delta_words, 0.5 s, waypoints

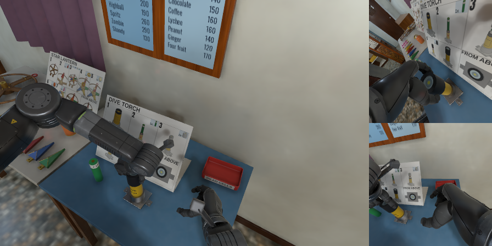R 54 587 304, -59 71 39, 56 0 83, 41, tips 15 8 124, 15 85 126, 6 43 74, -10 40 66, -21 39 59. L -134 656 432, 0 100 0, 73 0 -68, 59, tips 15 -9 124, 24 -83 126, 7 -83 126, -10 -42 56, -22 -41 51. Base. Camera 819, 5 67 74, 100 -7 0

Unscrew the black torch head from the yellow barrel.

R right 0 close 1t500500500i500500500m500500500l500500500 L up 1 cw 65 open 2t500501500i499498500m500499500r500502509l501502508 B500500500
